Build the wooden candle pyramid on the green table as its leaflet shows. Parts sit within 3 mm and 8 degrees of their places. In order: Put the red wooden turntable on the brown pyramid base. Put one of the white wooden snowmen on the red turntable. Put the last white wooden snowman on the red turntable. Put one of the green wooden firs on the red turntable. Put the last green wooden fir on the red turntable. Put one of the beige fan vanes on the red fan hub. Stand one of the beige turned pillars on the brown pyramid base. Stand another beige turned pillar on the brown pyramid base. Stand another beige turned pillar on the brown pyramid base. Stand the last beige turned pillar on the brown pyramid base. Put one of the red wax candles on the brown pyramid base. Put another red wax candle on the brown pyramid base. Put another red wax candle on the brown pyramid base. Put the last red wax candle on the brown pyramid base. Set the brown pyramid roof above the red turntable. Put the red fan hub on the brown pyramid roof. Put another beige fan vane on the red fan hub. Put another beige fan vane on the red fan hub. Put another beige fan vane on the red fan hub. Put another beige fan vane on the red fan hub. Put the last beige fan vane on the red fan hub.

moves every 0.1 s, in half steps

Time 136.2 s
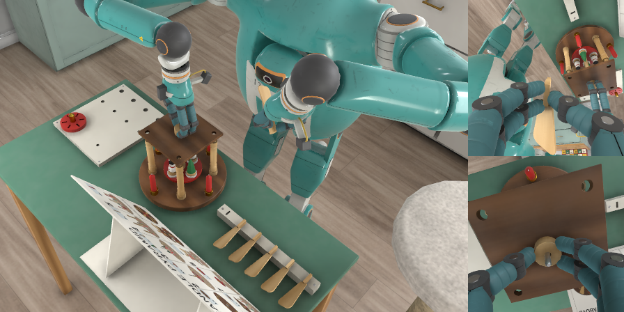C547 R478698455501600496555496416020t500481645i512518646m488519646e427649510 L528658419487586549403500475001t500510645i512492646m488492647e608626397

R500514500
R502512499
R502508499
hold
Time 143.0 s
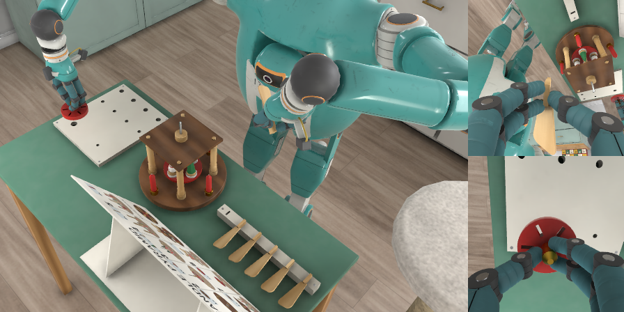C547 R403717497505600495580493440005t500489645i512511646m488511646e427640566 L528658419487586549403500475001t500510645i512492646m488492647e608626397

R562424464
R566430463
R569436462
R573440461
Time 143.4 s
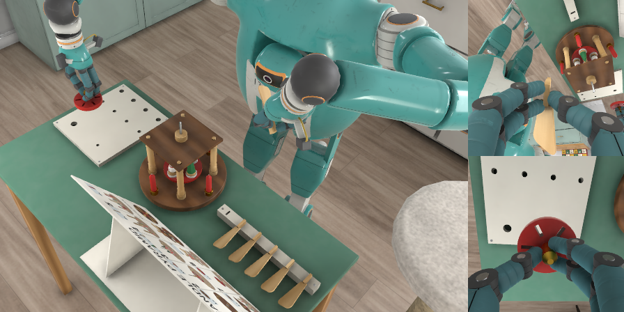C547 R415703490505600495580493440005t500489645i512511646m488511646e427637564 L528658419487586549403500475001t500510645i512492646m488492647e608626397

R574444458
R578446455e488502460
R578450457e488504451
R582454455e488506439
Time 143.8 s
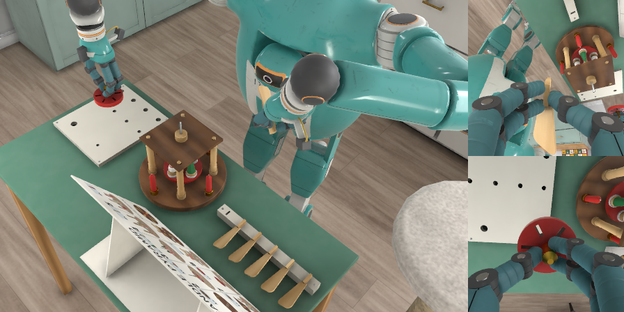C547 R434690479505600495580493440005t500489645i512511646m488511646e424637556 L528658419487586549403500475001t500510645i512492646m488492647e608626397

R584458455e489508430
R583460453e492506425
R583464453e497502417
R587470452
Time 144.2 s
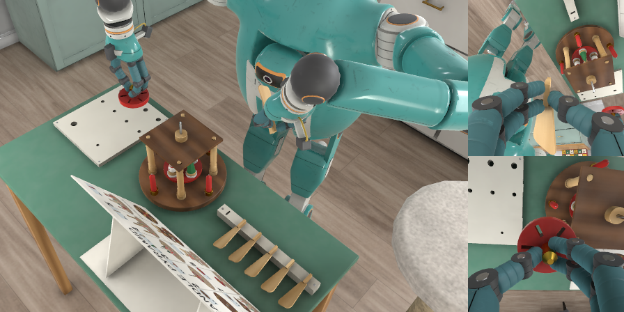C547 R452681469505600495580493440005t500489645i512511646m488511646e423639539 L528658420487586549403500475001t500510645i512492646m488492647e608626397

R589474451
R587484452
R585494452
R571508461
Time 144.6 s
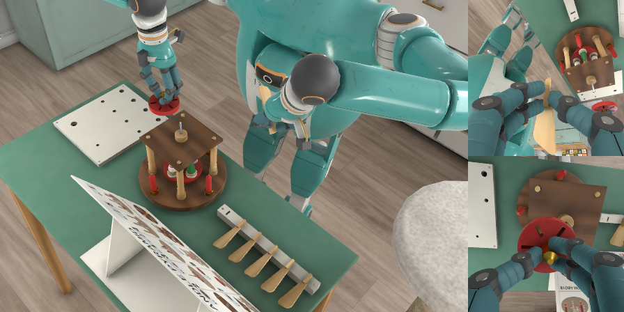C547 R471678458505600495580493440005t500489645i512511646m488511646e425639519 L528658419487586549403500475001t500510645i512492646m488492647e608626397

R549522475
R525522487499498498500
hold
hold
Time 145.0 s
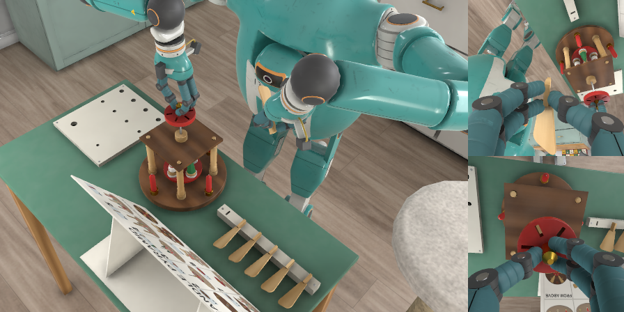C547 R478681455506600495580493441005t500489645i512511646m488511646e427641512 L528658419487586549403500475001t500510645i512492646m488492647e608626397

R500500500
hold
hold
R500502500
R497506499
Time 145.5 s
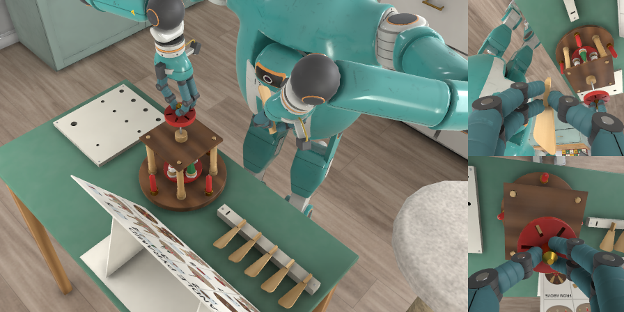C547 R478681455506600495580492441005t500489645i512511646m488511646e427641512 L528658419487586549403500475001t500510645i512492646m488492647e608626397

R497514499
R500520500
hold
R500504500
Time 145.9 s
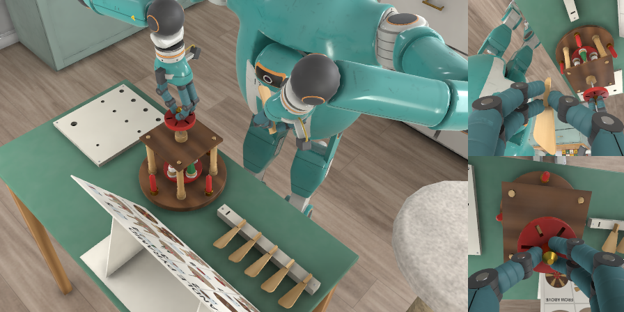C547 R478685455506600495580492441005t500489645i512511646m488511646e427643512 L528658419487586549403500475001t500510645i512492646m488492647e608626397

hold
hold
R500508500498500501500
R498516501497498503500
R499516503
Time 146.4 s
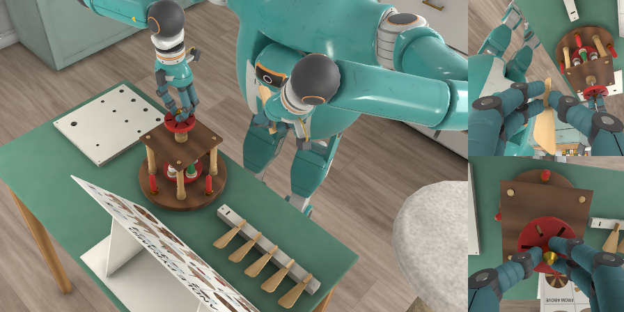C547 R477686455505600494581492441005t500489645i512511646m488511646e427644512 L528658419487586549403500475001t500510645i512492646m488492647e608626397

R500512500500500500500
R500508500
hold
hold
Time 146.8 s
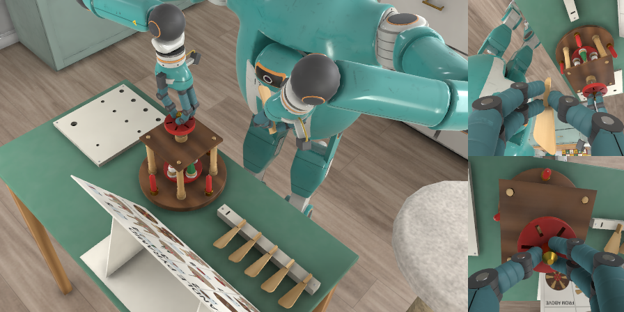C547 R477688455505600494581492441005t500489645i512511646m488511646e427645513 L528658419487586549403500475001t500510645i512492646m488492647e608626397

hold
R500502500t500505498i500496499m500496499
R500506500t500499500i500499500m500499500
Rt500498500i500501500m500501500
Rt500497500i500503500m500503500
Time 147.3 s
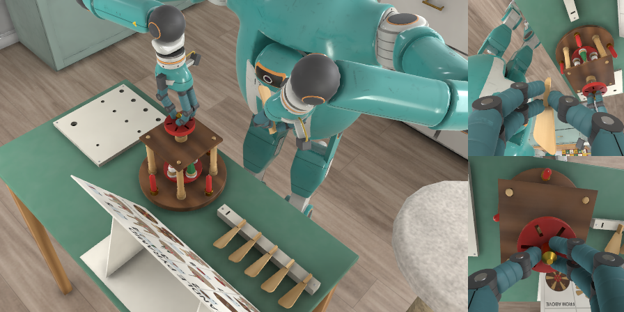C547 R477689455505600494581492441008t500487645i512512646m488512646e427645513 L528658419487586549403500475001t500510645i512492646m488492647e608626397

Rt500497500i500504500m500504500
Rt500492500i500509500m500509500
Rt500492500i500509500m500509500
Ri500507500m500507500
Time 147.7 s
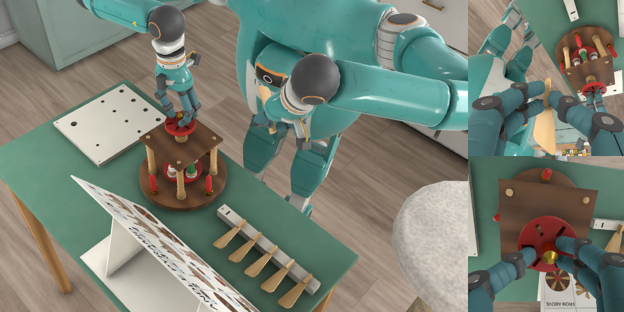C547 R477689455505600494581492441023t500479645i512520646m488520646e427645513 L528658419487586549403500475001t500510645i512492646m488492647e608626397

hold
R500490500t500498500
R499472503
R494460506
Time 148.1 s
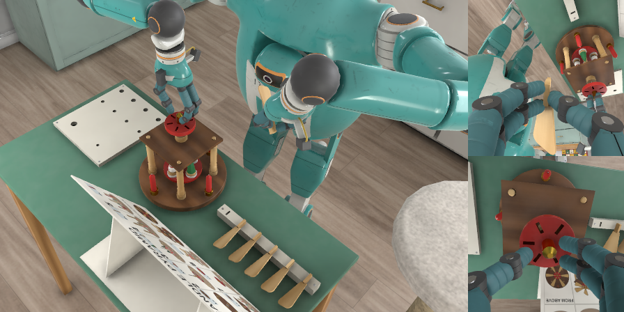C547 R477685455505600494581492441028t500477645i512522646m488522647e427644513 L528658419487586549403500475001t500510645i512492646m488492647e608626397

R489456510e498470513
R475456525
R455460547503500501500
R439468563503500503500
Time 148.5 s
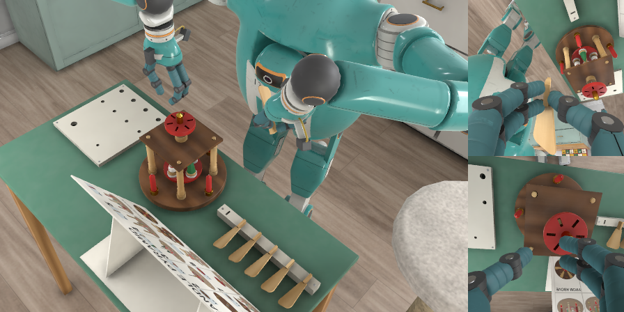C547 R470676462504600495581493441028t500477645i512522646m488522647e425638520 L528658419487586549403500475001t500510645i512492646m488492647e608626397

R431476570
R427484571503500501500
R427490571503500503500
R428494573
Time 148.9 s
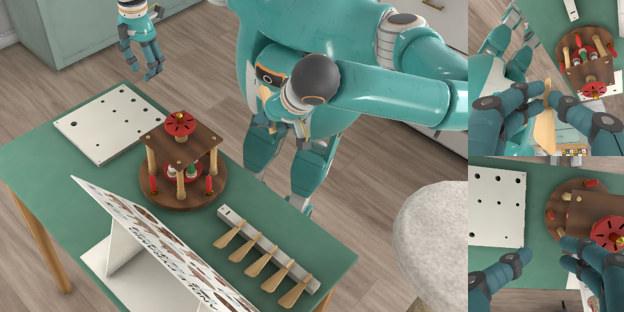C547 R454673478503600496581495441028t500477645i512522646m488522647e423635543 L528658419487586549403500475001t500510645i512492646m488492647e608626397

R426500574503500503500
R428506573
R428510573503500503500
R429516572
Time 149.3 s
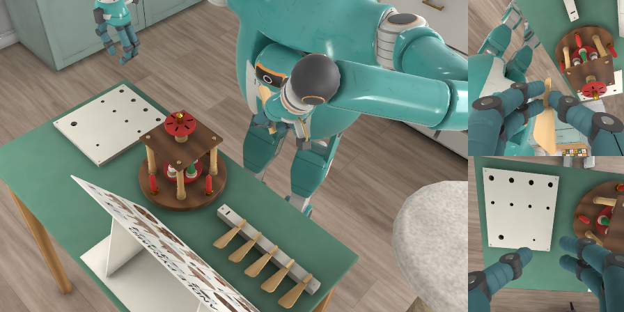C547 R439674494501600498581498441028t500477645i512522646m488522647e429629566 L528658419487586549403500475001t500510645i512492646m488492647e608626397

R432526567503498503500
R441530558
R459530541503500501500
R476522523
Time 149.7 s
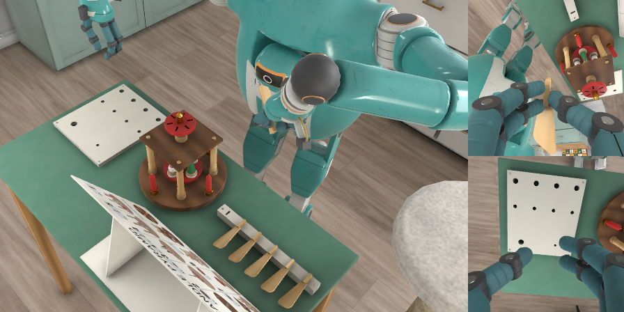C547 R428680506500600499581500441028t500477645i512522646m488522647e438621579 L528658420487586549403500475001t500510645i512492646m488492647e608626397

R491512510
R498502501
hold
hold
L482486510495526497500
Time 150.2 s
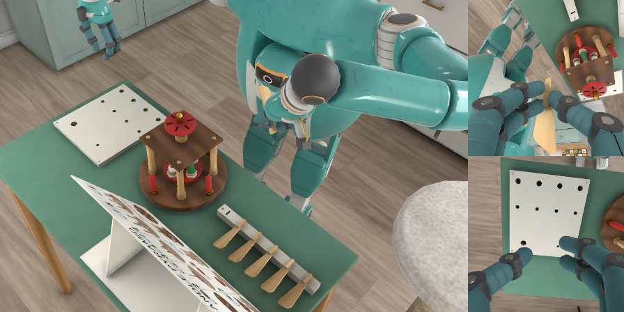C547 R427681506500600500581500441028t500477645i512522646m488522646e439621579 L528658419488586549403500477001t500510645i512492646m488492647e608626397

L465474520489556498500
L446480533485580499500e372476516
L438492542483596499500e367452536
L435502545480604503500e376430559
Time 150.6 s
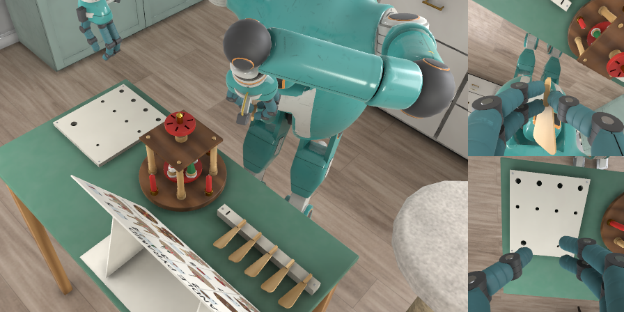C547 R427681506500600500581500441028t500477645i512522646m488522647e439621579 L517655427517592536408502539001t500510645i512492646m488492647e583620401

L438508546479604507500e395424571
L439516546482604510500e416440570
L440526541485604513500e429464560
L440532541487606517500e445486544
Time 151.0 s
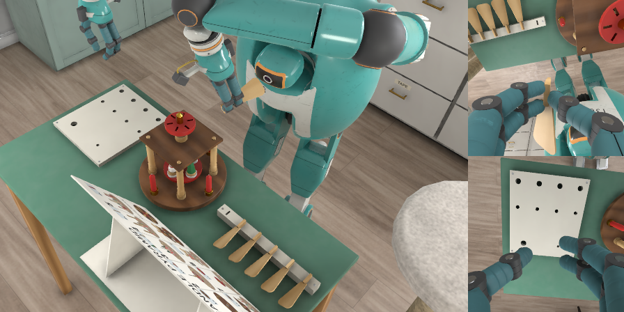C547 R427681506500600500581500441028t500477645i512522646m488522647e439621579 L504659435526596505461505592001t500510645i512492646m488492647e563607416

L443538543490606520500e456506525
L444544542494604521500e466520511
L444554540498602520500e473530503
L446566539502600518500e479540494
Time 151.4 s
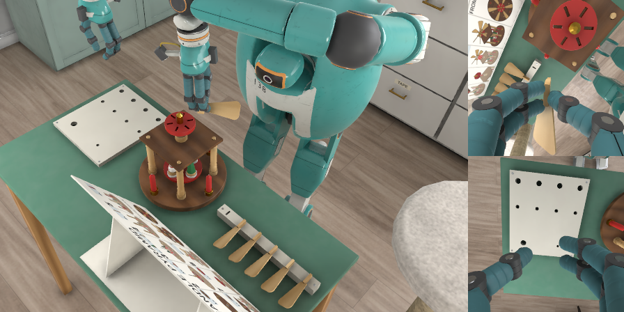C547 R427681506500600499581500441028t500477645i512522646m488522646e439621579 L491670444508599487536509593001t500510645i512492646m488492647e555611420

L450578534506594517500e482550485
L465570522506566513500
L481554513503536508500
L493526504501514504500
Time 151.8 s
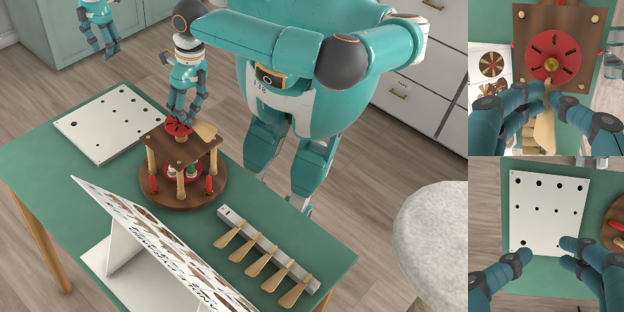C547 R427681506500600500581500441028t500477645i512522646m488522646e439621579 L484683449495599490571511570001t500510645i512492646m488492647e552620417

L499510503
L500502500500500500500
hold
L502500499
L502504499
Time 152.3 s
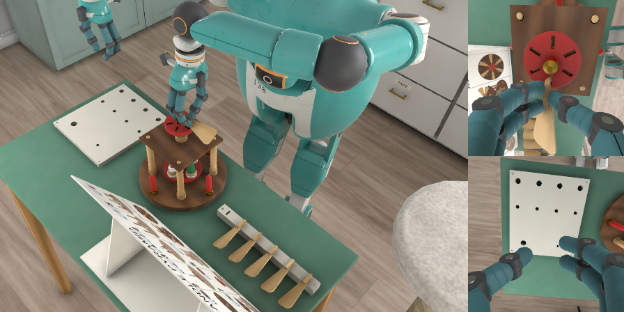C547 R427681506500600500581500441028t500477645i512522646m488522646e439621579 L484684449495599490571511570001t500510645i512492646m488492647e552621417

L502510499501500502500
L502516499
L502516499
L500510500
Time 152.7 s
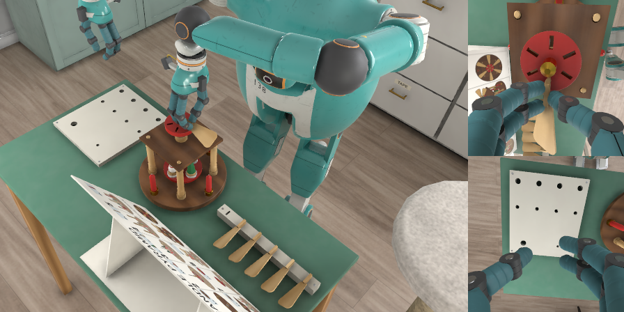C547 R427681506500600500581500441028t500477645i512522646m488522647e439621579 L485687449494599490571511570001t500510645i512492646m488492647e552622416

hold
hold
hold
L501506497501500502500t500495498i500503499m500505498
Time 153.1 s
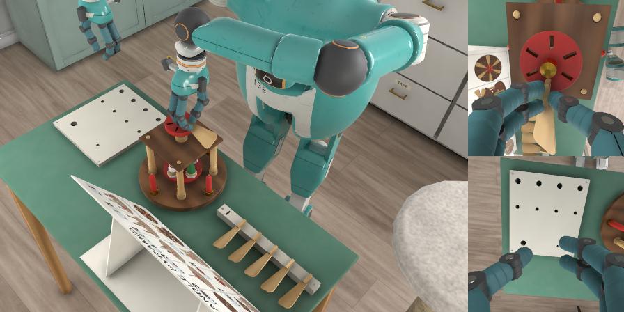C547 R427681506500600500581500441028t500477645i512522646m488522647e439621579 L485687449494599490571511570001t500510645i512492646m488492647e552623416

L501512497501500504500t500499500i500501500m500501500
Lt500502500i500498500m500498500
Lt500503500i500497500m500497500
Lt500504499i500496499m500496499
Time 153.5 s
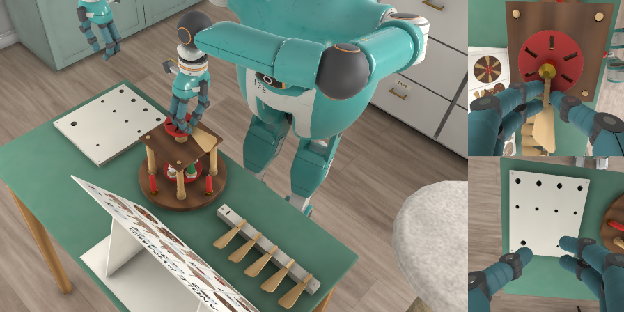C547 R427681506500600500581500441028t500477645i512522646m488522646e439621579 L485689448493599491571512570006t500512646i512489647m488489647e553623415

Lt500503500i500496500
Lm500497500
hold
L501488502t500505500i500494500m500494500
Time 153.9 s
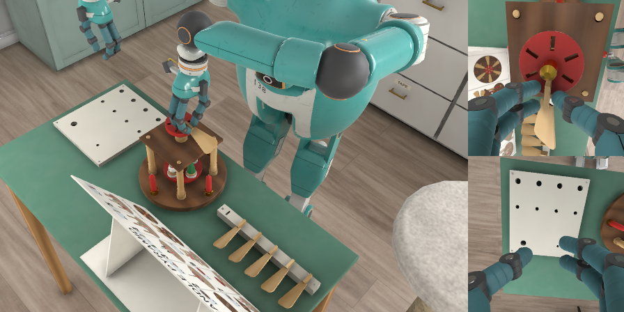C547 R427681506500600500581500441028t500477645i512522646m488522646e439621579 L485688448493599491571512570012t500515645i512486647m488486647e553623415

L503470503t500505500
L508462497500480500500
L513468487501448502500
L516480478501420502500t500501500
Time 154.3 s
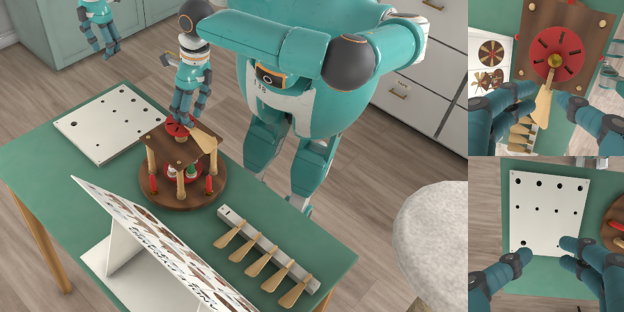C547 R427681506500600500581500441028t500477645i512522646m488522647e439621579 L487681447495599489550512585021t500520645i512481646m488481646e554619415

L521490474503406501500
L523496473503400501500e515480499
L522500471501396502500e516480499
L522506471501396502500e516486497
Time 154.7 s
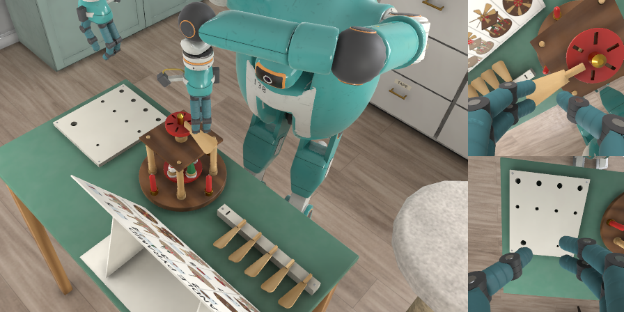C547 R427681506500600500581500441028t500477645i512522646m488522646e439621579 L492681441502599489478511597022t500520645i512481647m488481646e557615415

L522512471501396502500e517490494
L521512470501396502500e518492492
L522514471501398502500e518492492
L522518471499398503500
